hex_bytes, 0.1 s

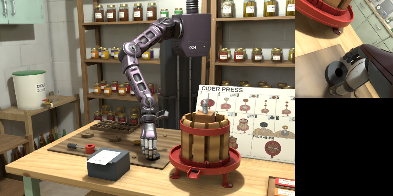R 10 491 1206, 0 100 0, 2 0 -100, 69, tips 12 -1 104, 17 80 106, 3 80 105, -11 80 102, -23 79 90. Base. Camera 526, 0 22 98, 100 2 0

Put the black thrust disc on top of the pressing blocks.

7FF802824800800800254800800800800800800800800800800800800800800800800800800
